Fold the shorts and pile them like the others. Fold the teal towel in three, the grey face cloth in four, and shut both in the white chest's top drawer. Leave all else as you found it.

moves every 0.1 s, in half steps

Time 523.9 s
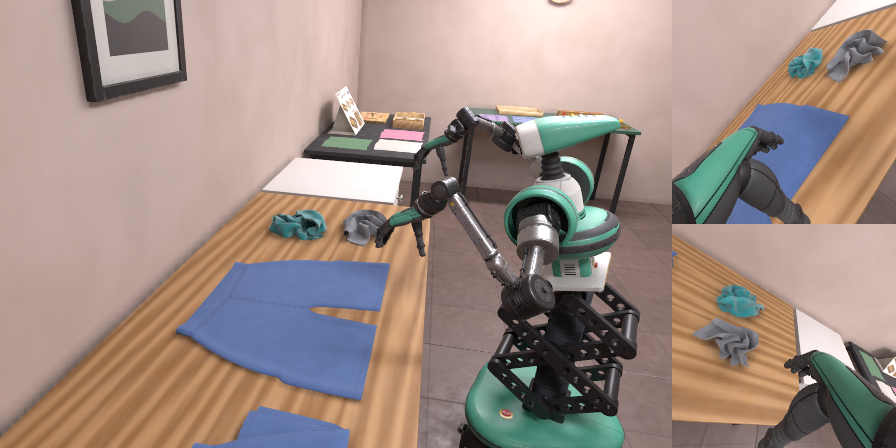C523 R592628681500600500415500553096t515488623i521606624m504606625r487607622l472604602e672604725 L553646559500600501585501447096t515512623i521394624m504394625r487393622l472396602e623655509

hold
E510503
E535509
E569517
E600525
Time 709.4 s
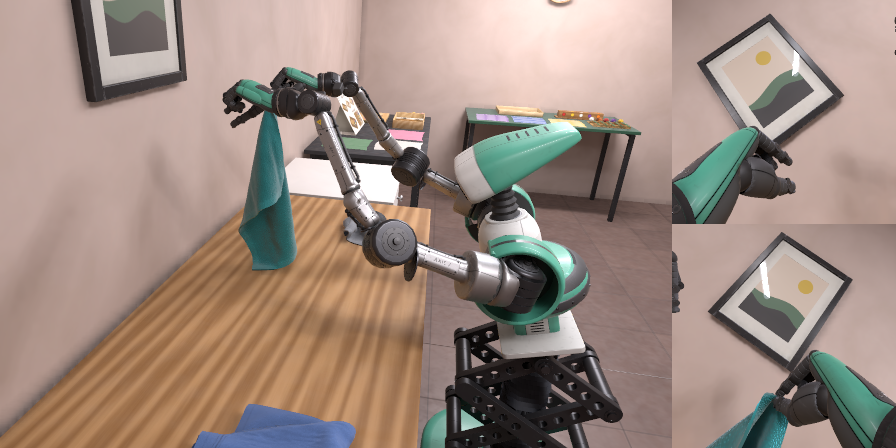C523 R459557600423564500436423500000t515538624i517550625m507545563r490543556l478541551e564608621 L445556538430565531559576473022t511478628i522427629m505455597r490459566l478460559e533609480

Lt503530496i504467495m501441529
Lt502520495m502458509
Lt501511497i500491497m501481500
Lt501505499
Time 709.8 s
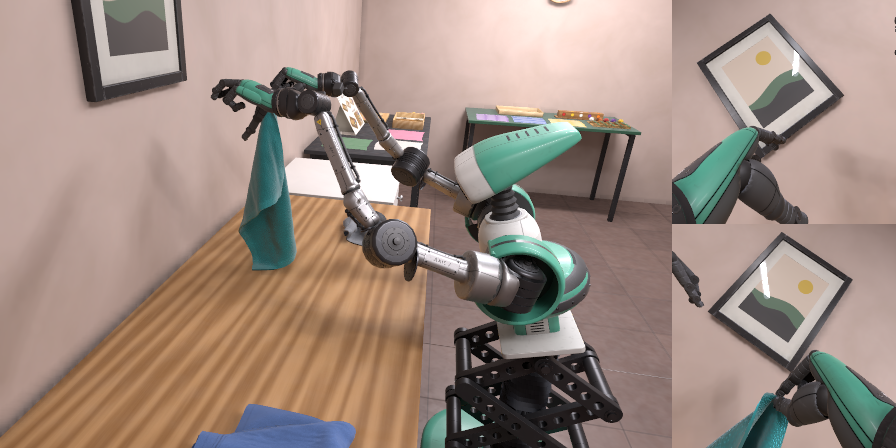C523 R459557600423564500436423500000t515538624i517550625m507545563r490543556l478541551e564608621 L445556538430565531559576473096t513511623i525395625m506396625r490459566l478460559e533609480

hold
Lt501500500
hold
Li499497499
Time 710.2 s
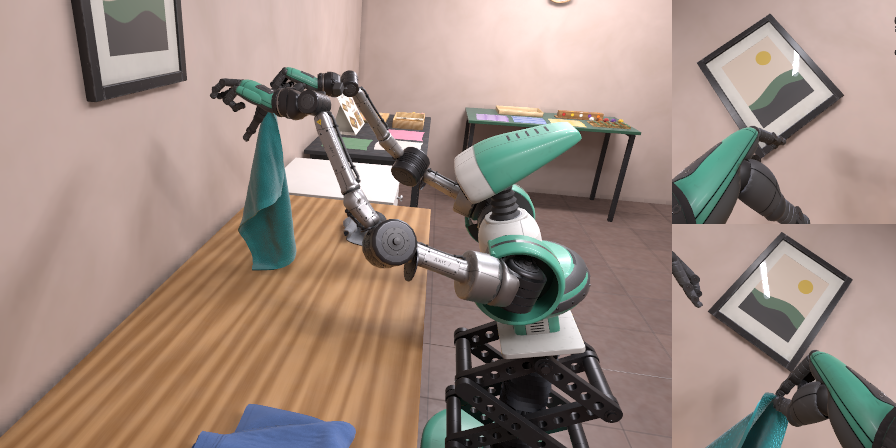C523 R459557600423564500436423500000t515538624i517550625m507545563r490543556l478541551e564608621 L445556538430565531559576473096t515512623i524398625m506394625r490459566l478460559e533609480

hold
hold
Li500498499
hold
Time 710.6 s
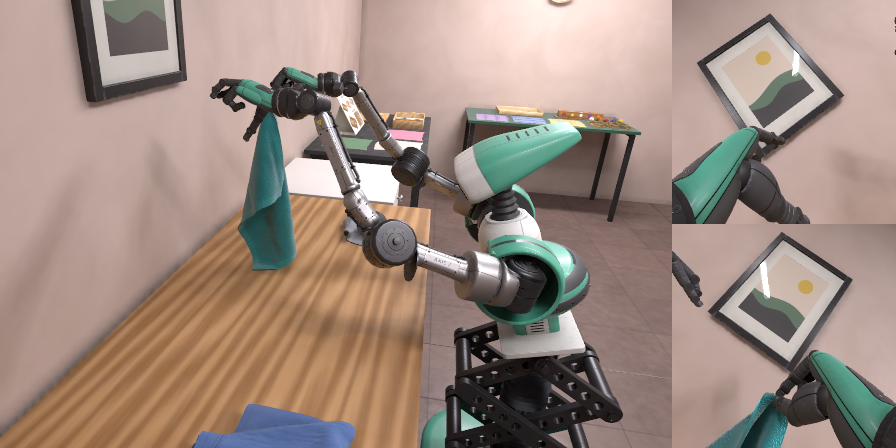C523 R459557600423564500436423500000t515538624i517550625m507545563r490543556l478541551e564608621 L445556538430565531559576473096t515512623i523397625m506394625r490459566l478460559e533609480

hold
hold
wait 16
R504492499 L509508494505504495500t500492502i500499500m500503500
R507484496t504532485i506468482 L516516490510508488500t500486502i500505500m500508500
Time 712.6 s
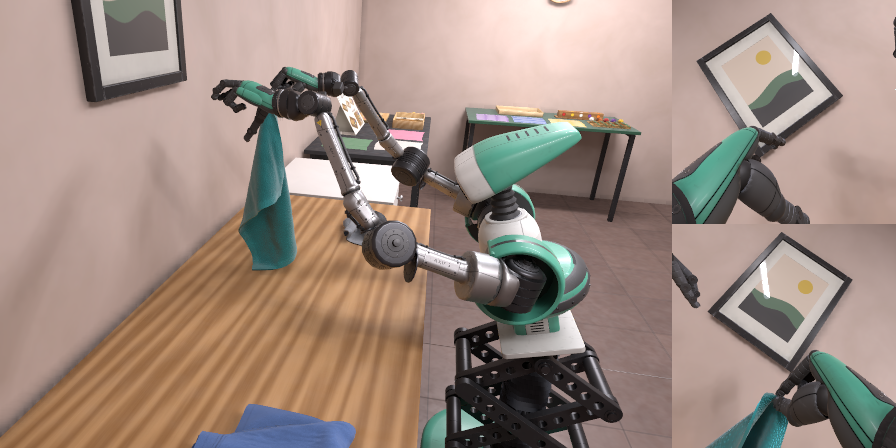C523 R459556600423564500436423501000t515538624i517550625m507545563r490543556l478541551e564608621 L446557538432566534560575474096t515508624i523398626m506396625r490459566l478460559e532610480

R511478496t504528487i506472485 L519522486511510483500t500484501i500509500m500512500
R513480493t503526489i505474487 L520522488510512481500t500488500i500510499m500512500
R513480495t503524490i504476488 L522522487512512481500t500490499i501509499m500512500
R513478495500498500500t503523491i504478489 L522524489512514481500t500488500i501511500m500512500
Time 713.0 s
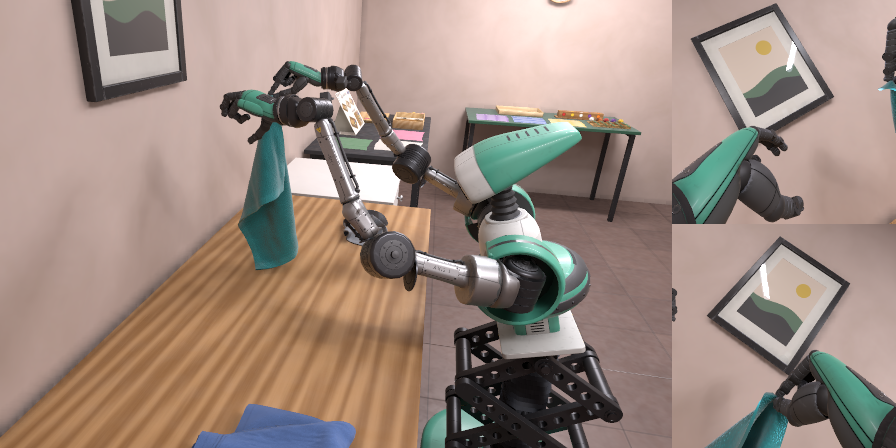C523 R461552599423564500436423500000t515537624i517551625m507545563r490543556l478541551e564605620 L451562536444570544567570475064t515491624i524412625m506412625r490459566l478460559e532613476

R514478497t503522492i504479490 L522526487512514479500t500492500i500513500m500512500e499518476
R513480495t502521492i503479491 L522528487514514479500t500495500i500512500m500512500
R513480495i503480491 L522528489514514479500t500497500i500505500m500505500
R515476493t503520492 L523526491514514479500t500497500i500503500m500504500
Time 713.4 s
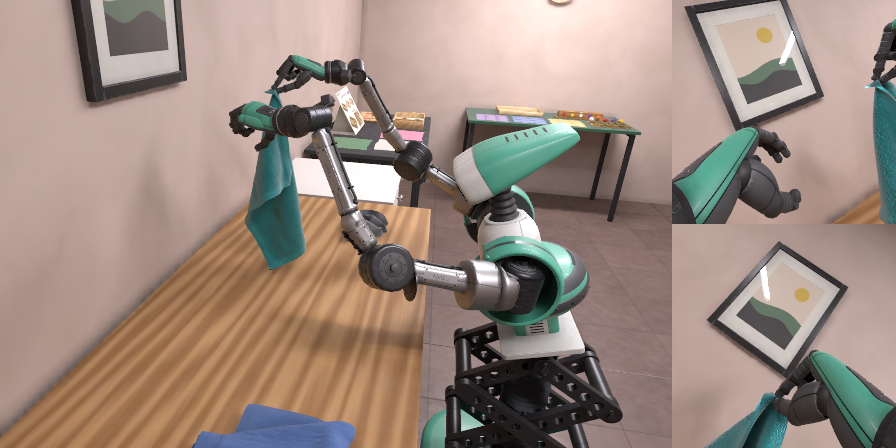C523 R463549598423564500436423500000t515537625i517550625m507545563r490543556l478541551e565603618 L455567534457572554573563474045t515484624i524424625m506424625r490459566l478460559e531618472

R515480495t502521492i503480491 L523528491513514477500t500497500
R517480494 L522528489515514476500t500499500i500502500
R515482495i503480491 L520532489515516476500t501493499i500505499m500504499r500500499l501500499
R517482494 L521530491515516476500t500499500i500501500m500501500r500501500l501501501
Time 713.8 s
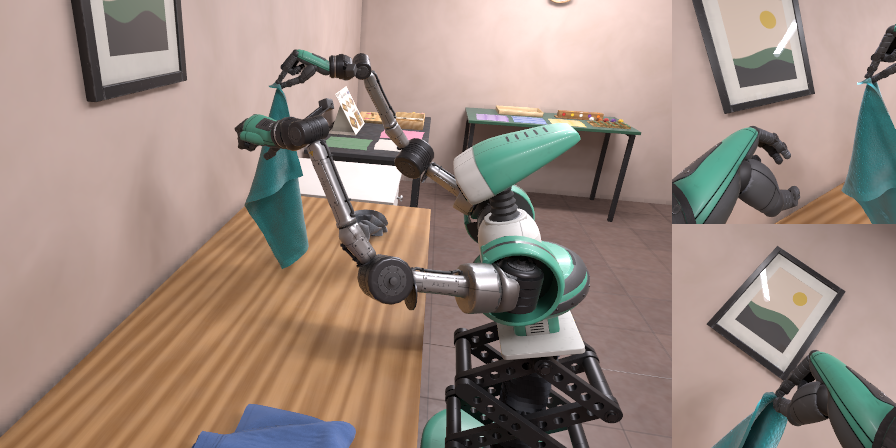C523 R466545597423564500436423500000t514537625i517551625m507545563r490543556l478541551e566600617 L460574532477571566580552472036t515479624i524428625m506427625r490460566l479460559e530623470

R517482494t502520493 L521532491515512476500i500499500m500499500
R519482494 L523530493517508476500r500500501l500500501
R519484494 L523532493519506475500
R517484492502500498500 L522530495521504475500
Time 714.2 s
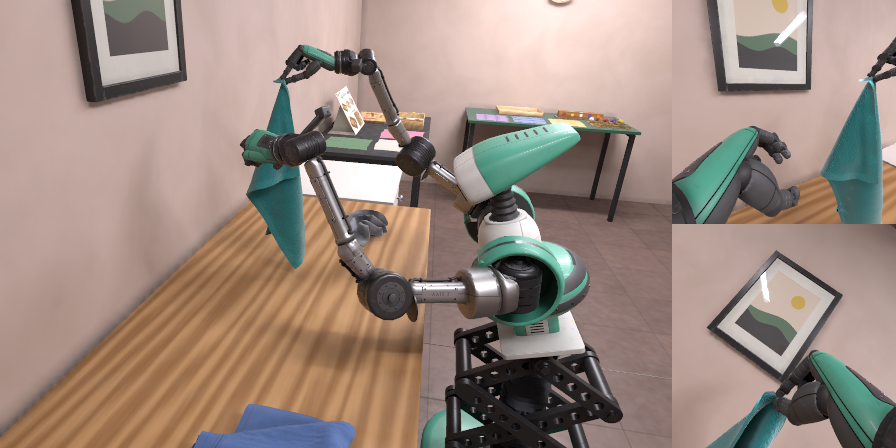C523 R470541596423564500436423500000t514537625i517551626m507545563r490543556l478541551e566599617 L465580531493565576587542473040t515481624i524426625m506425625r490460566l479461560e530630467

R517484494 L522532495521502475500
R519484492 L522532497520502477500
R519486494 L522532497520502477500
R519486494500500498500 L520530500520502477500
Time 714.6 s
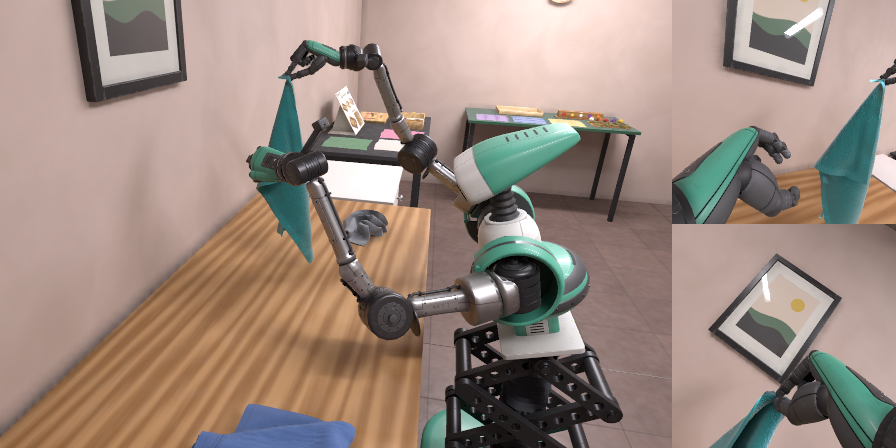C523 R473539594424565500435424500000t514537625i517551626m507545563r490543556l478541551e567596616 L470586531503553585592530477040t515481624i524426625m506425625r490460567l479461560e531640465

R519488494 L518530500520502477500
R519488492 L518528500520502477500
R517490492 L518528500520502477500
R517488492500500498500 L519528502518502478500
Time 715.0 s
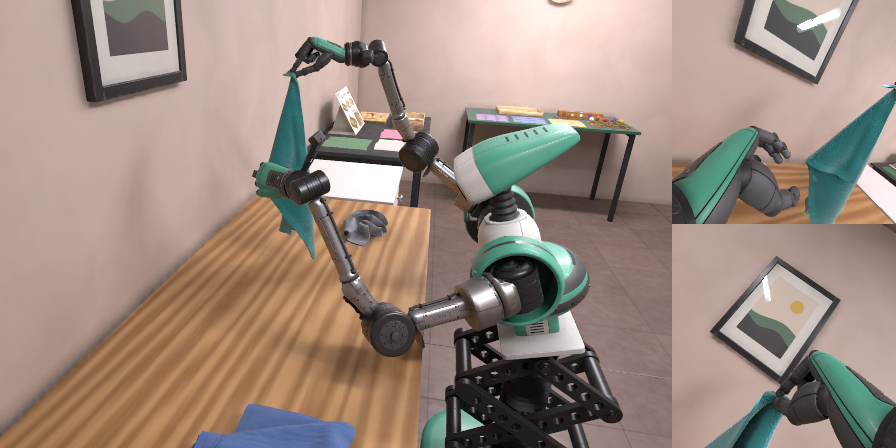C523 R477537593425566500434425500000t514537625i517551626m507545563r490543556l478541551e568595616 L474592531512540591596519480040t515481624i524426625m506425625r490460567l479461560e533649464

R517490492 L517528504518502480500
R519490492e509490504 L517526504518502480500
R517492494 L517524504516502480500
R518492496 L515522505517502482500
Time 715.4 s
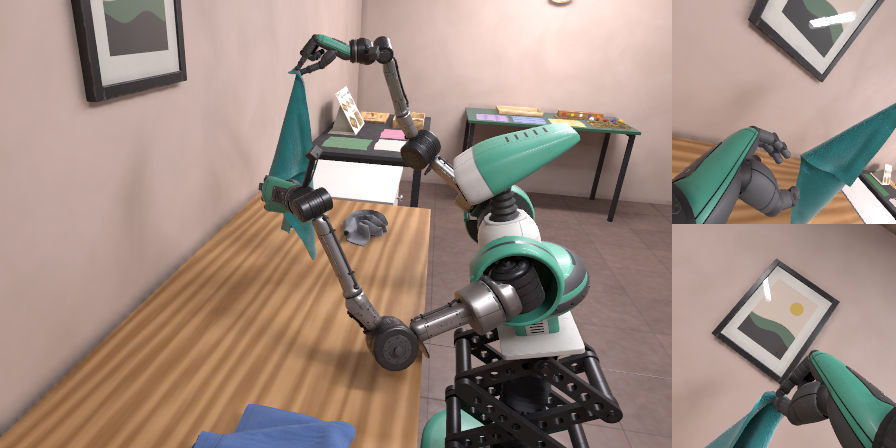C523 R480535592425566500434425500000t514537625i517551626m507545563r490543556l478541551e570593617 L477596532518527595598507480040t515481624i524426625m506425625r490460567l479461560e536657464

R515494495502500498500 L515522505515502483500
R515494495 L513522503513502485500
L509512502508502490500
R506496499
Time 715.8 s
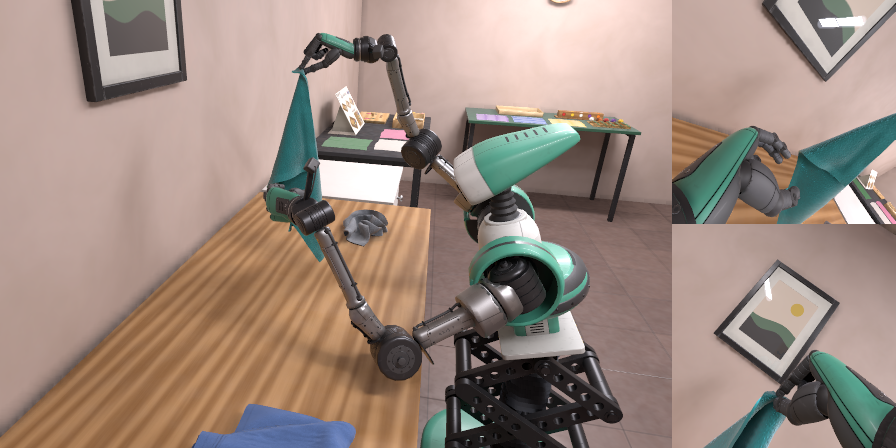C523 R482534591426567500433426499000t514537625i517551626m507545563r490543556l478541551e570592617 L479599533520517596598500479040t515481624i524426625m506425625r490460567l479461560e538663464

hold
L500500500500500500500
hold
hold
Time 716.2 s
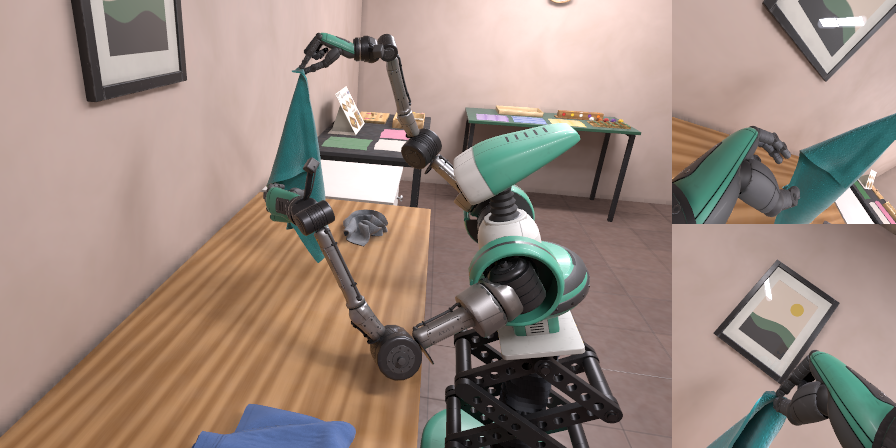C523 R482534591426567500433426500000t514537625i517551626m507545563r490543556l478541551e570592617 L479600533521517596598500479040t515481624i524426625m506425625r490460567l479461560e538663464

hold
R502500498
hold
hold
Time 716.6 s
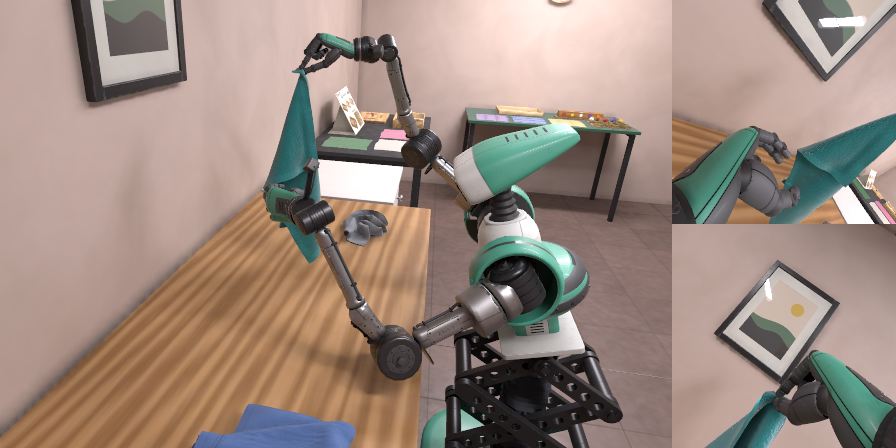C523 R482534590426567500433426499000t514537625i517551626m507545563r490543556l478541551e570592617 L479600533521517596598500479040t515481624i524426625m506425625r490460567l479461560e538663464

hold
hold
hold
hold
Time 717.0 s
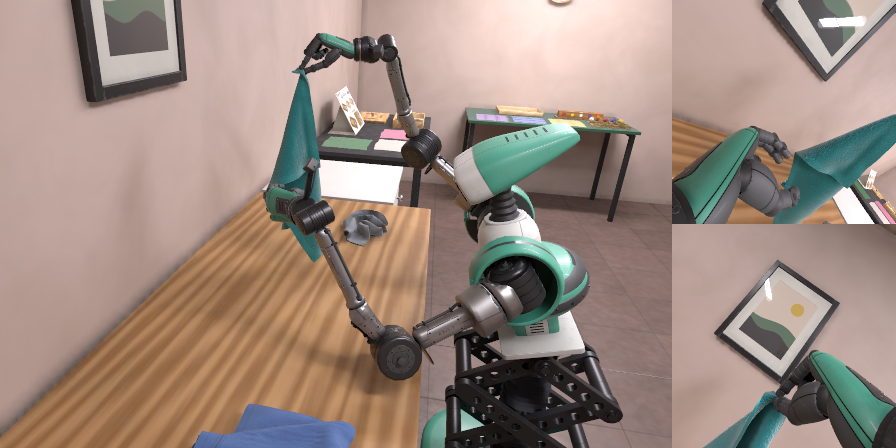C523 R482534590426567500433426499000t514537625i517551626m507545563r490543556l478541551e570592617 L479600533521517596598500479040t515481624i524426625m506425625r490460567l479461560e538663464

hold
hold
hold
hold
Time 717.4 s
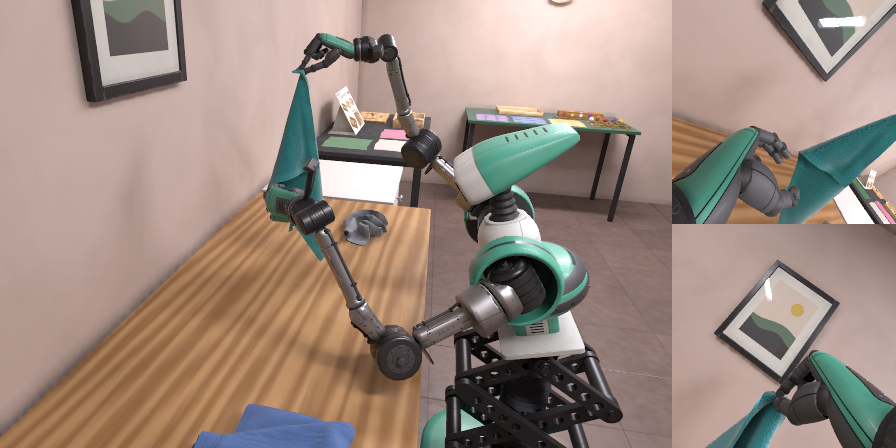C523 R482534590426567500433426500000t514537625i517551626m507545563r490543556l478541551e570592617 L479600533521517596598500479040t515481624i524426625m506425625r490460567l479461560e538663464

hold
hold
hold
hold
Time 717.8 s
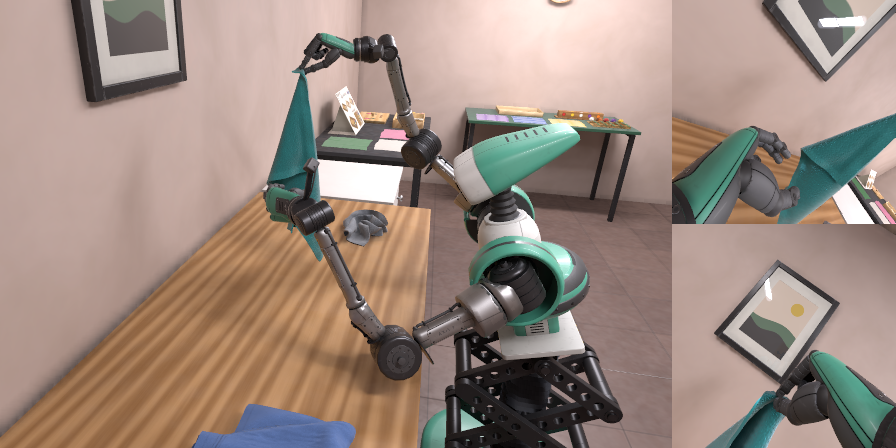C523 R482534590426567500433426500000t514537625i517551626m507545563r490543556l478541551e570592617 L479600533521517596598500479040t515481624i524426625m506425625r490460567l479461560e538663464

hold
hold
hold
hold
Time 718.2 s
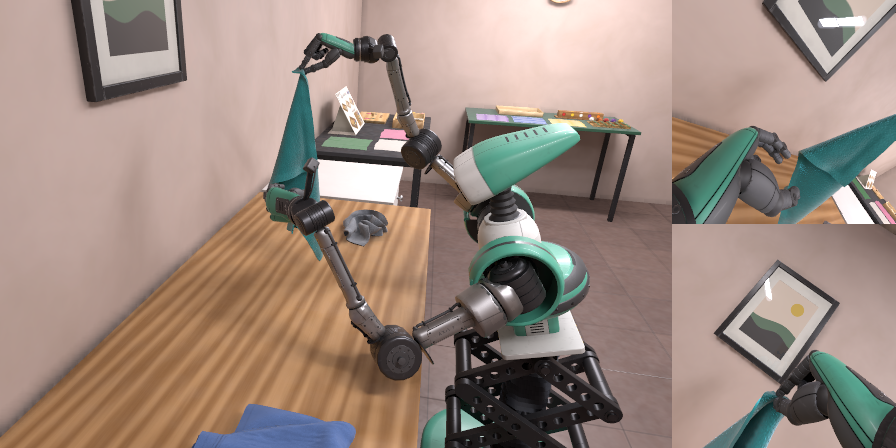C523 R482534590426567500433426500000t514537625i517551626m507545563r490543556l478541551e570592617 L479600533521517596598500479040t515481624i524426625m506425625r490460567l479461560e538663464

hold
hold
hold
hold
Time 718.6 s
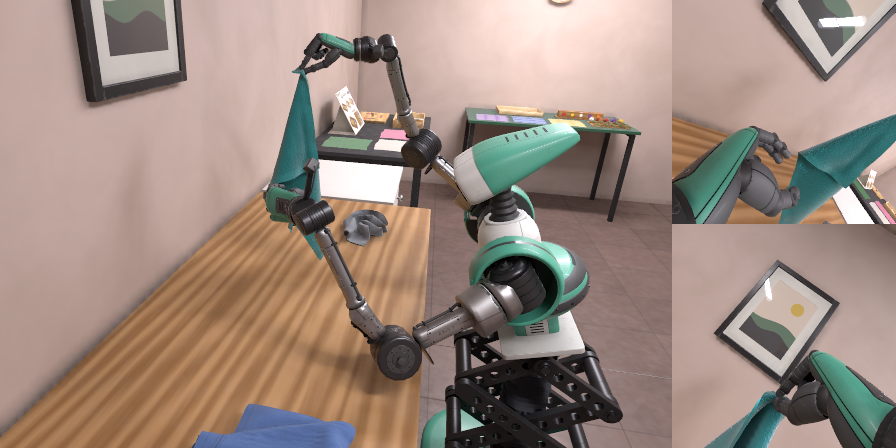C523 R482534590426567500433426500000t514537625i517551626m507545563r490543556l478541551e570592617 L479600533521517596598500479040t515481624i524426625m506425625r490460567l479461560e538663464

hold
hold
hold
hold
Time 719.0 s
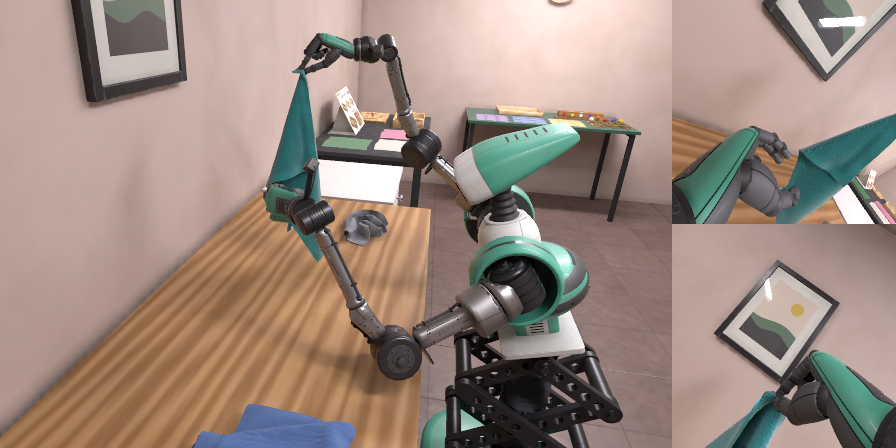C523 R482534590426567500433426500000t514537625i517551626m507545563r490543556l478541551e570592617 L479600533521517596598500479040t515481624i524426625m506425625r490460567l479461560e538663464

hold
hold
hold
hold
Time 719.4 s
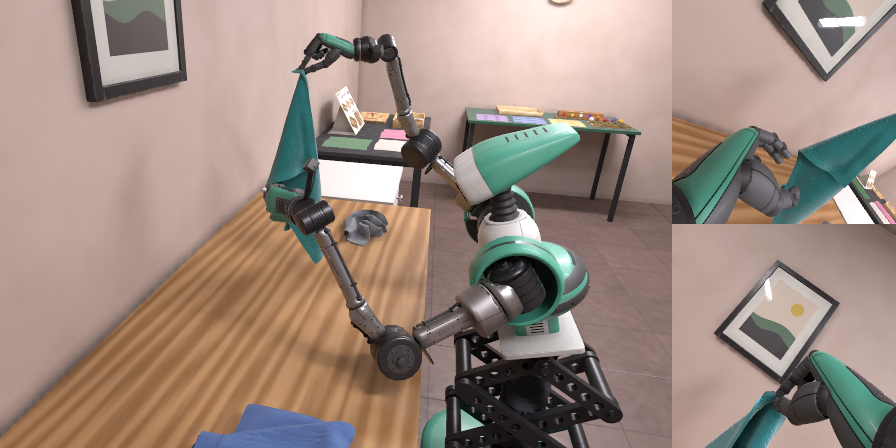C523 R482534590426567500433426500000t514537625i517551626m507545563r490543556l478541551e570592617 L479600533521517596598500479040t515481624i524426625m506425625r490460567l479461560e538663464

hold
hold
hold
hold
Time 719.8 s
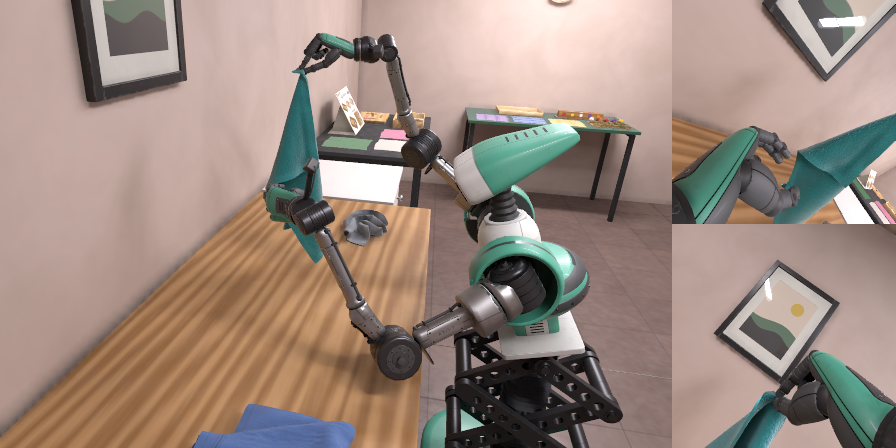C523 R482534590426567500433426500000t514537625i517551626m507545563r490543556l478541551e570592617 L479600533521517596598500479040t515481624i524426625m506425625r490460567l479461560e538663464

hold
hold
hold
hold
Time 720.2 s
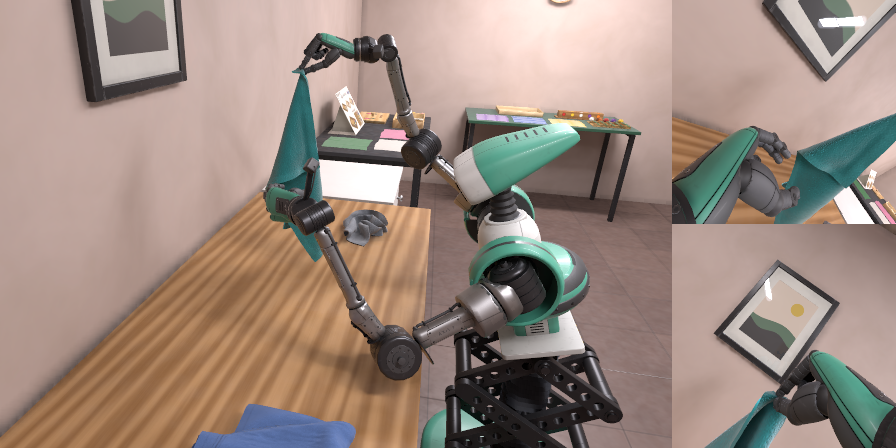C523 R482534590426567500433426500000t514537625i517551626m507545563r490543556l478541551e570592617 L479600533521517596598500479040t515481624i524426625m506425625r490460567l479461560e538663464

hold
hold
hold
hold
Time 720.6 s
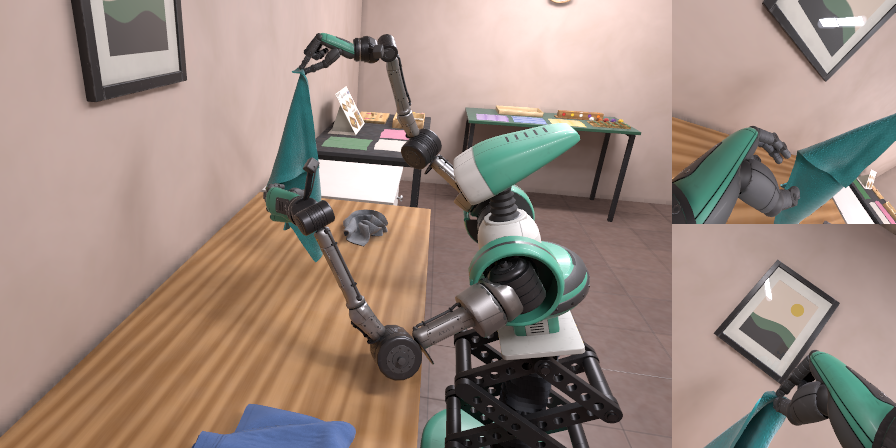C523 R482534590426567500433426500000t514537625i517551626m507545563r490543556l478541551e570592617 L479600533521517596598500479040t515481624i524426625m506425625r490460567l479461560e538663464

hold
hold
hold
hold
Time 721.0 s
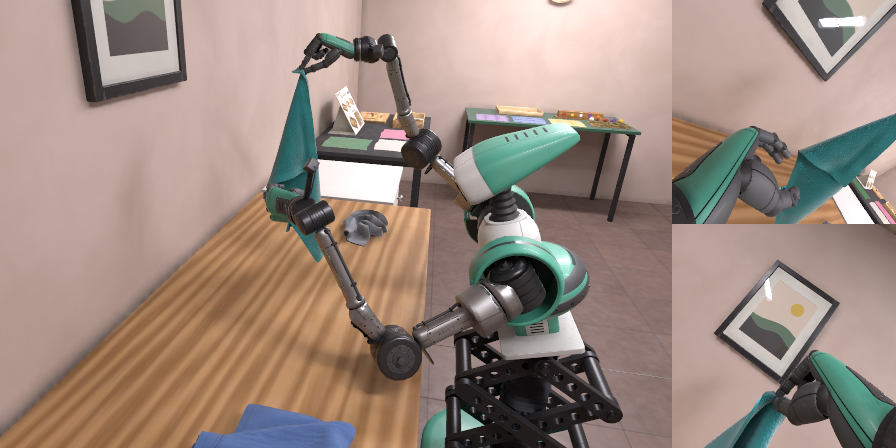C523 R482534590426567500433426500000t514537625i517551626m507545563r490543556l478541551e570592617 L479600533521517596598500479040t515481624i524426625m506425625r490460567l479461560e538663464

hold
hold
hold
hold
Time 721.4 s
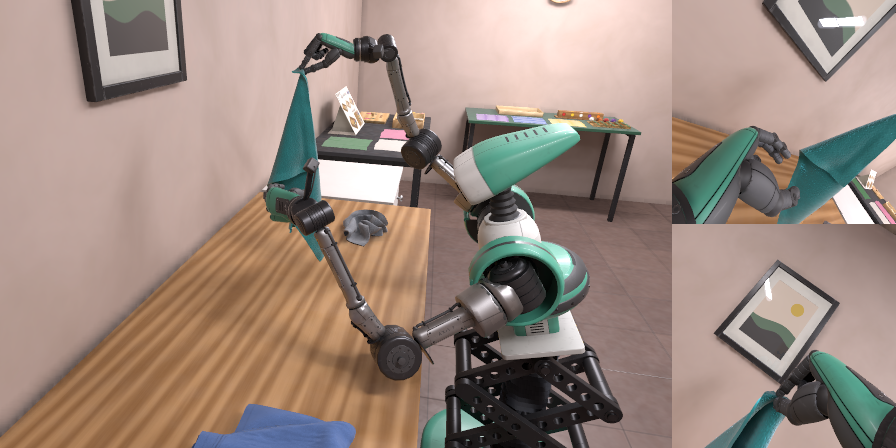C523 R482534590426567500433426500000t514537625i517551626m507545563r490543556l478541551e570592617 L479600533521517596598500479040t515481624i524426625m506425625r490460567l479461560e538663464

hold
hold
hold
hold
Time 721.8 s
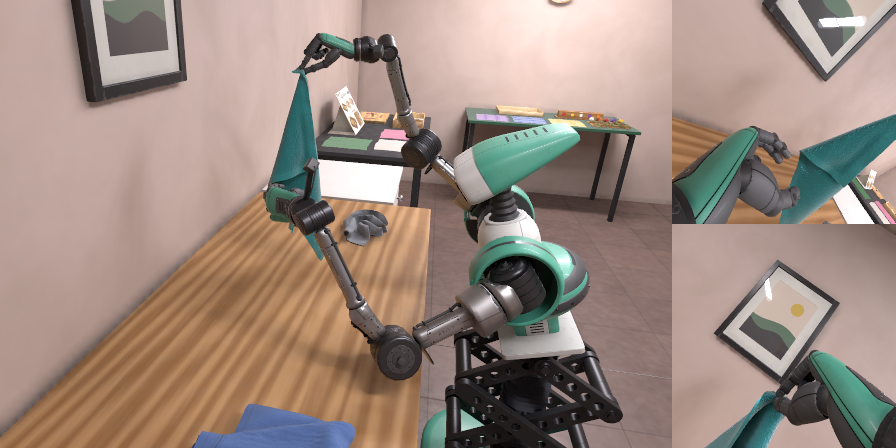C523 R482534590426567500433426500000t514537625i517551626m507545563r490543556l478541551e570592617 L479600533521517596598500479040t515481624i524426625m506425625r490460567l479461560e538663464

hold
hold
hold
hold
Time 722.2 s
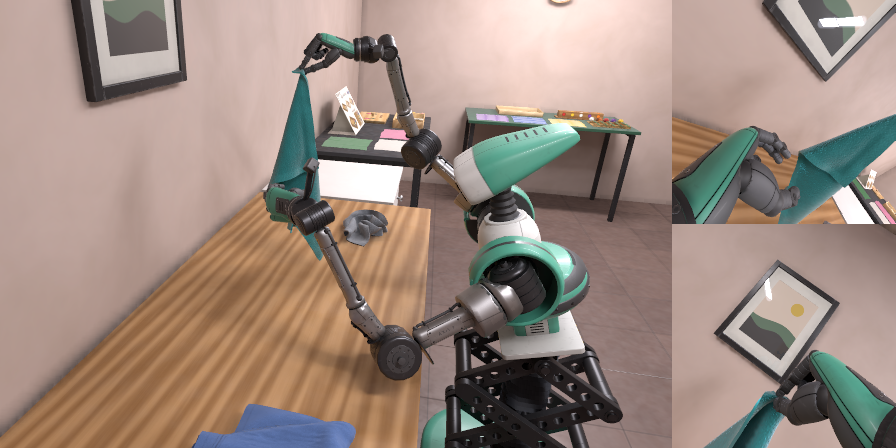C523 R482534590426567500433426500000t514537625i517551626m507545563r490543556l478541551e570592617 L479600533521517596598500479040t515481624i524426625m506425625r490460567l479461560e538663464

hold
hold
hold
hold
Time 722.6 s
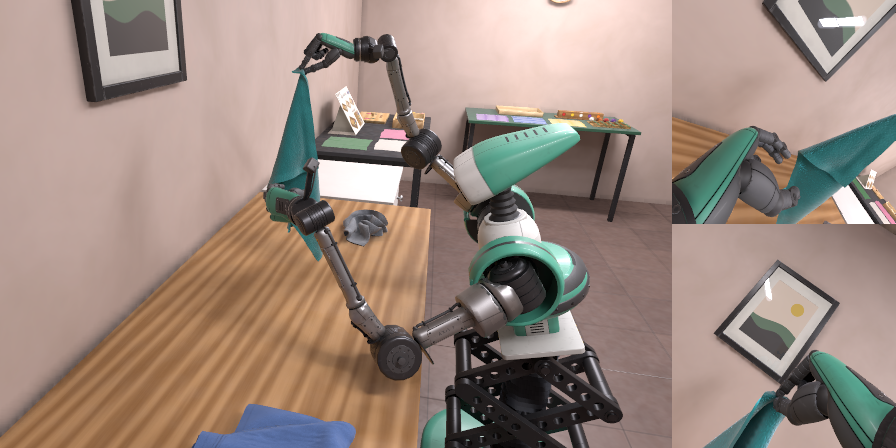C523 R482534590426567500433426500000t514537625i517551626m507545563r490543556l478541551e570592617 L479600533521517596598500479040t515481624i524426625m506425625r490460567l479461560e538663464

hold
hold
hold
hold
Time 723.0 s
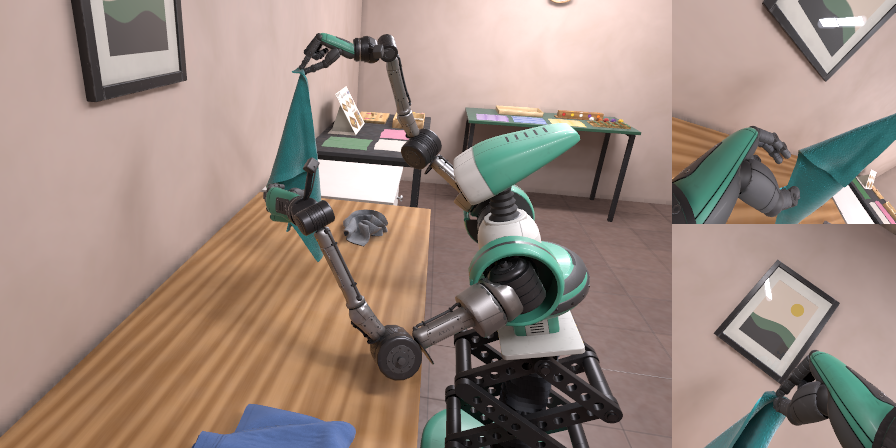C523 R482534590426567500433426500000t514537625i517551626m507545563r490543556l478541551e570592617 L479600533521517596598500479040t515481624i524426625m506425625r490460567l479461560e538663464

hold
hold
hold
hold
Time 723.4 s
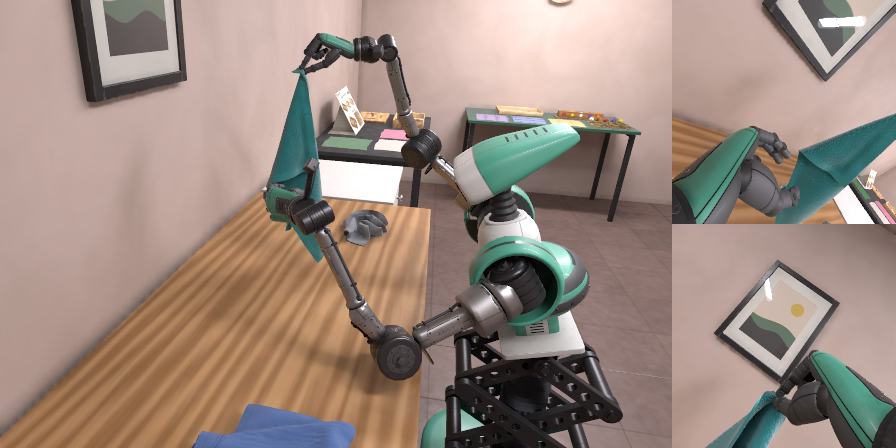C523 R482534590426567500433426500000t514537625i517551626m507545563r490543556l478541551e570592617 L479600533521517596598500479040t515481624i524426625m506425625r490460567l479461560e538663464

hold
hold
hold
hold
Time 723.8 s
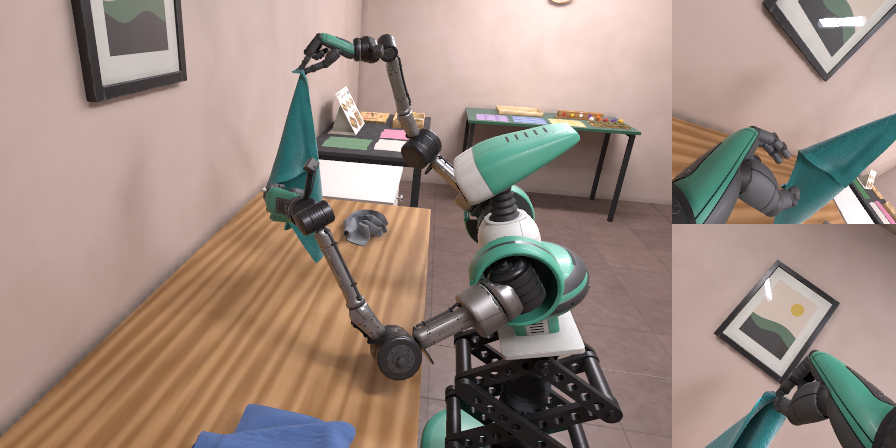C523 R482534590426567500433426500000t514537625i517551626m507545563r490543556l478541551e570592617 L479600533521517596598500479040t515481624i524426625m506425625r490460567l479461560e538663464

hold
hold
hold
hold
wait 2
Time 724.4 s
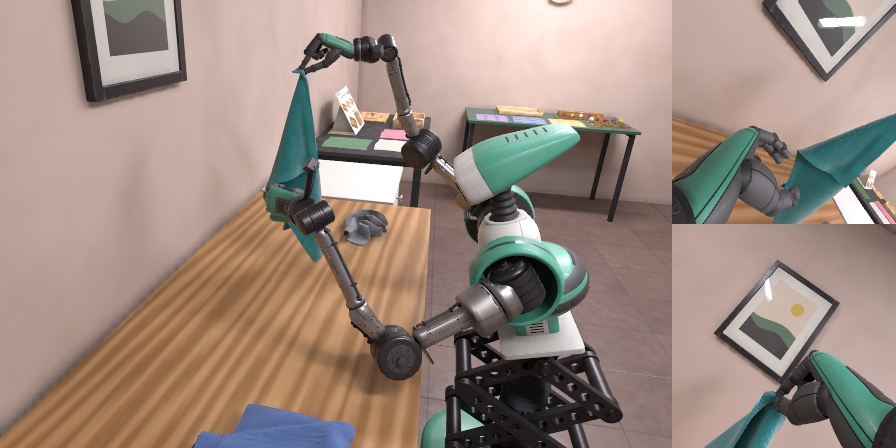C523 R482534590426567500433426500000t514537625i517551626m507545563r490543556l478541551e570592617 L479600533521517596598500479040t515481624i524426625m506425625r490460567l479461560e538663464

hold
hold
hold
hold
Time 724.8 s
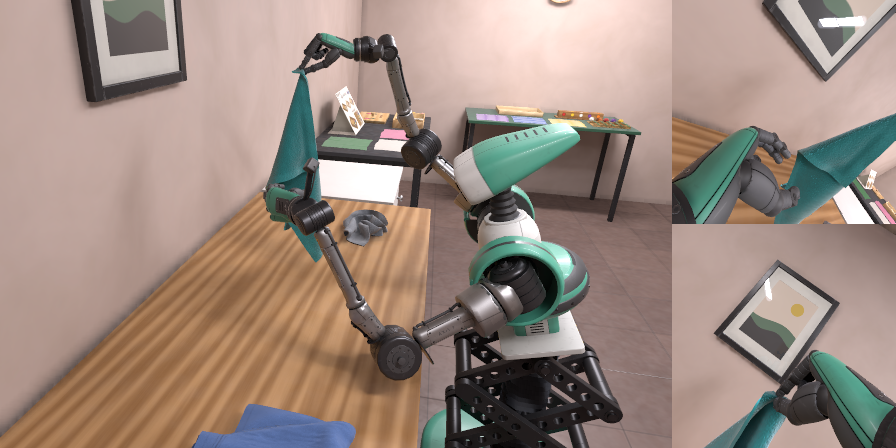C523 R482534590426567500433426500000t514537625i517551626m507545563r490543556l478541551e570592617 L479600533521517596598500479040t515481624i524426625m506425625r490460567l479461560e538663464

hold
hold
hold
hold
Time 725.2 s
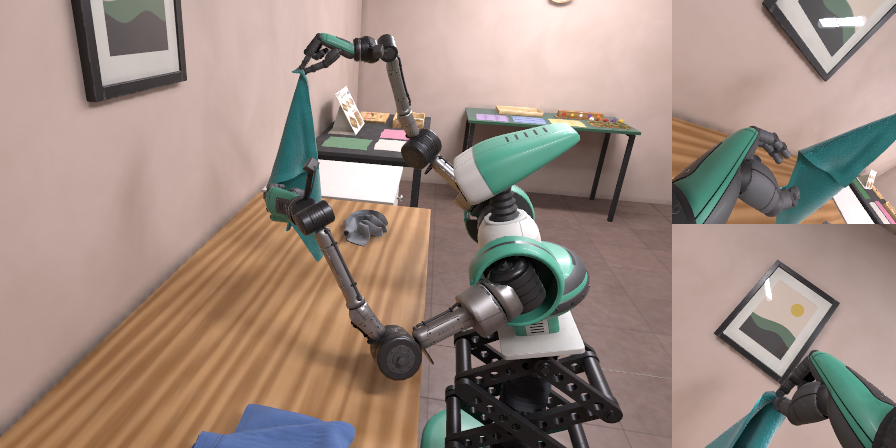C523 R482534590426567500433426500000t514537625i517551626m507545563r490543556l478541551e570592617 L479600533521517596598500479040t515481624i524426625m506425625r490460567l479461560e538663464

hold
hold
hold
hold
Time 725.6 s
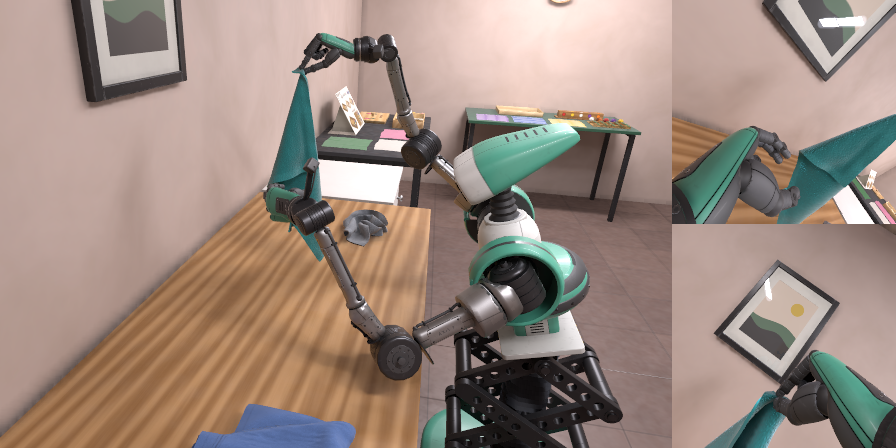C523 R482534590426567500433426500000t514537625i517551626m507545563r490543556l478541551e570592617 L479600533521517596598500479040t515481624i524426625m506425625r490460567l479461560e538663464

hold
hold
hold
hold
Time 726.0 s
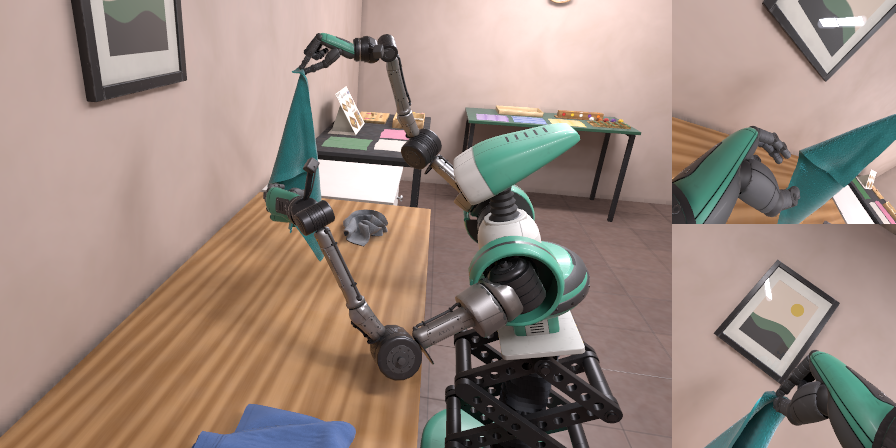C523 R482534590426567500433426500000t514537625i517551626m507545563r490543556l478541551e570592617 L479600533521517596598500479040t515481624i524426625m506425625r490460567l479461560e538663464

hold
hold
hold
hold
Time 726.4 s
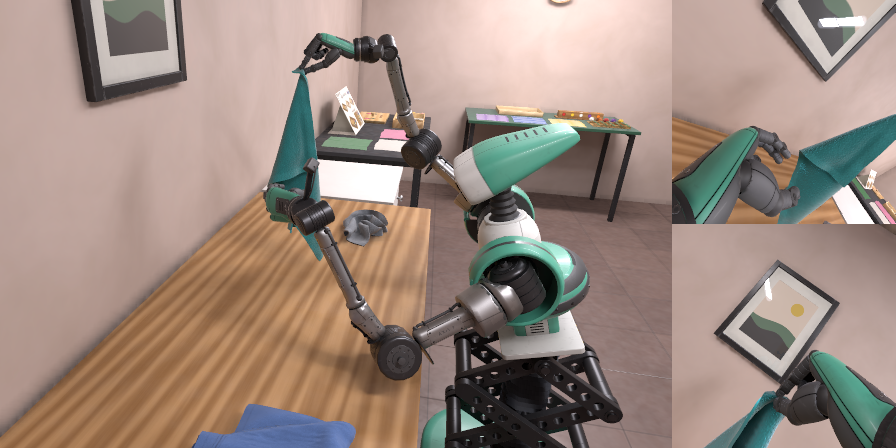C523 R482534590426567500433426500000t514537625i517551626m507545563r490543556l478541551e570592617 L479600533521517596598500479040t515481624i524426625m506425625r490460567l479461560e538663464

L504498501493504504500t500499500i500501500
L508498500488508509500t500495500i500505500m500504500
L510498500482510512500
L510500500482510510500t500496500i500505500m500504500
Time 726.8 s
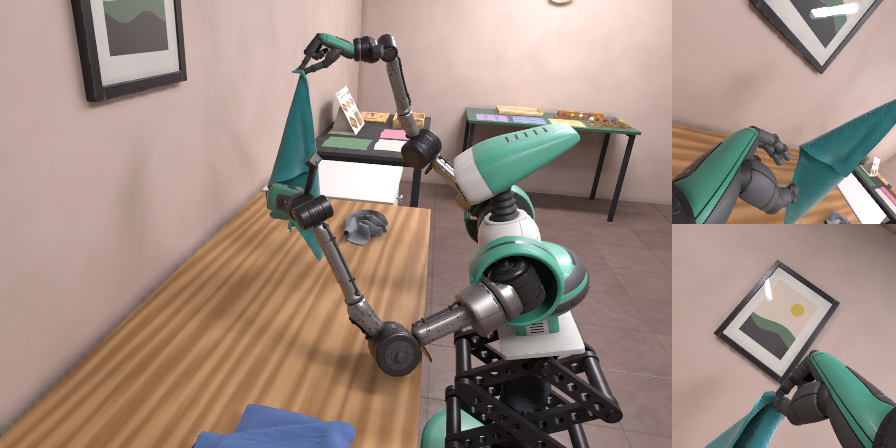C523 R482534590426567500433426500000t514537625i517551626m507545563r490543556l478541551e570592617 L481600533524527593596504474032t515477624i524431625m506429625r490460567l479461560e537660464

L511498502482510510500t500496500i500504500m500504500
L511500502480512511500m500504500
L511498502480512512500t500497500m500501500r500500499l500500499
L511498504480512512500t500499500m500501500l501500500
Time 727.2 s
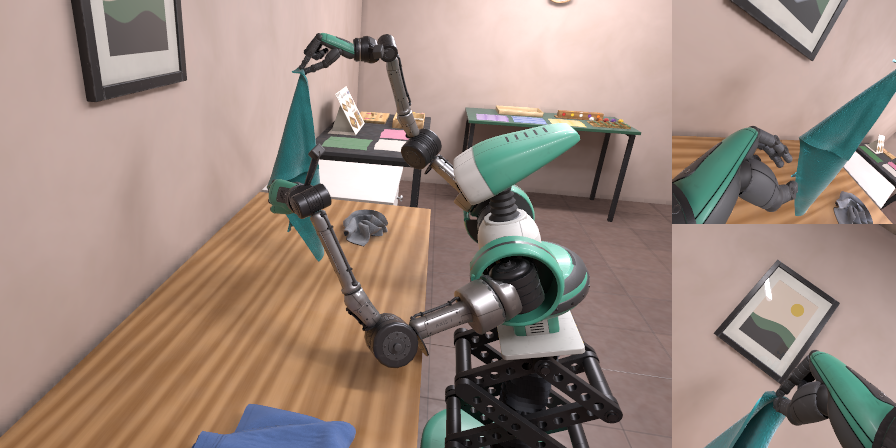C523 R482534590426567500433426500000t514537625i517551626m507545563r490543556l478541551e570592617 L483600533528540587594506467025t515474624i524434625m506432625r490460566l479461560e535655463

L511498506480512512500t500496499i500502499m500502499
L511498506478512513500t501490498i499505499m500505499r500500497l500500498
L511498506478512513500t500499500i499500500m501500500r500500501l499500500
L511498506478512513500t500497499i500501500m500501500r500500499l500500499
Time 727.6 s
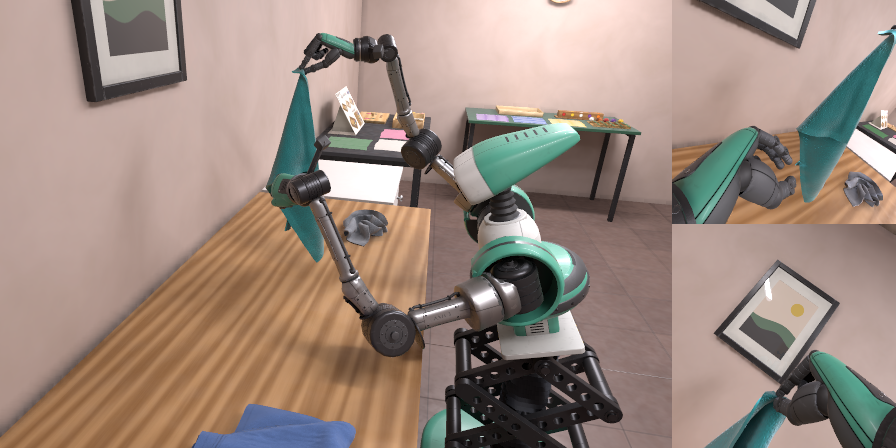C523 R482534590426567500433426500000t514537625i517551626m507545563r490543556l478541551e570592617 L485601534531556577590509457017t516468623i523436625m506435624r490460565l478461559e533649464

L512498508478512513500t499506501i501497501m500498501r500500502l500500501
L512498508476512513500m500499501r500500501
L512498508476512513500
L512496508477514515500i500499500
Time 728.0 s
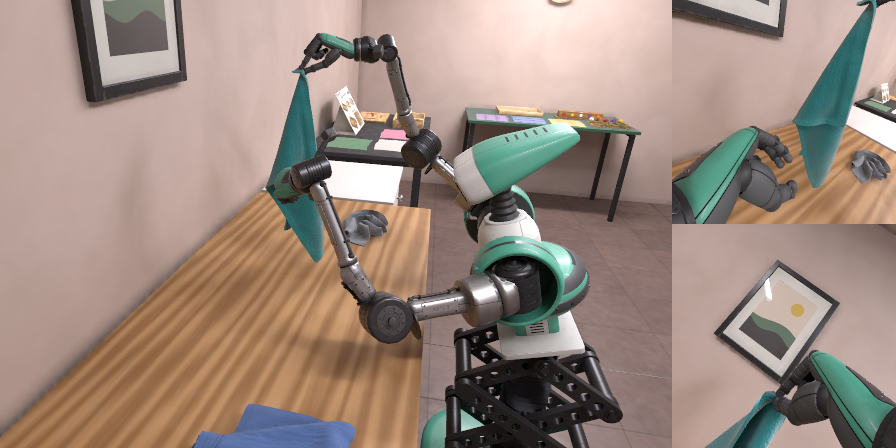C523 R482534590426567500433426500000t514537625i517551626m507545563r490543556l478541551e570592617 L487602535531571564585510448024t515473624i524434625m506433625r490460566l478461559e532642465

L512496510477514515500
L512496510477514515500
L513496512479514517500
L513496512481516518500
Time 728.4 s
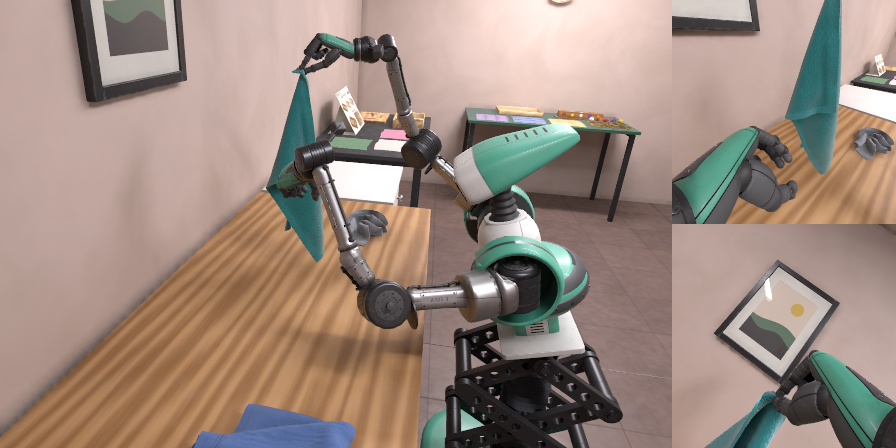C523 R482534590426567500433426500000t514537625i517551626m507545563r490543556l478541551e570592617 L489601537528583549578510438024t515473624i524434625m506433625r490460566l478461559e530636467

L513496512486518521500
L513496512487520523500
L513498512487520523500
L515496513487520523500
